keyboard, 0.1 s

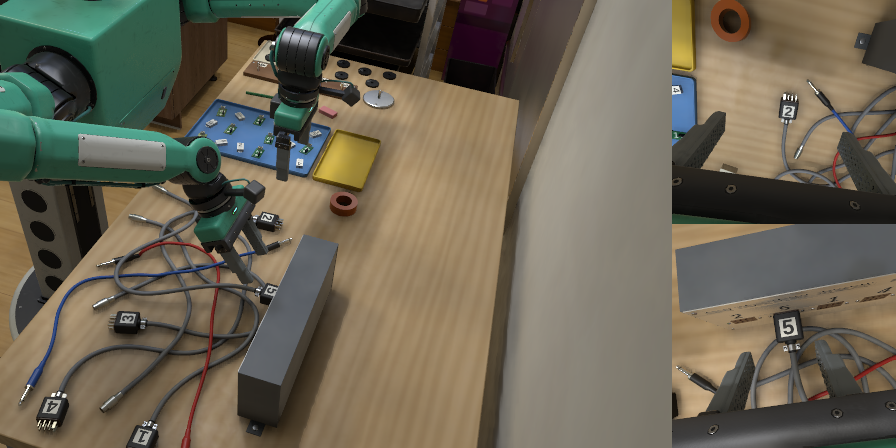R -53 782 747, 48 87 -13, -27 0 -96, 60. L 0 710 956, 0 100 0, -27 0 -96, 110. Camera 888, 7 67 74, 99 -11 0

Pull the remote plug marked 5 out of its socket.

R> d1
